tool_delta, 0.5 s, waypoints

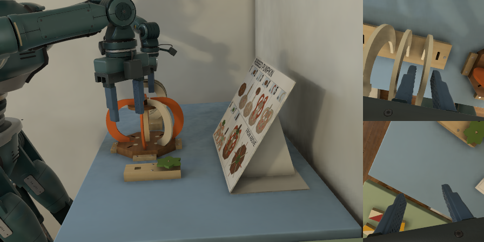R -130 226 831, 0 100 0, 69 0 72, 58. L -129 313 1460, -4 100 0, 2 0 -100, 24. Base. Camera 455, -2 29 96, 100 6 0

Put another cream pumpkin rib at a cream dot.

R500500500 L500501499500500500476 B500500500
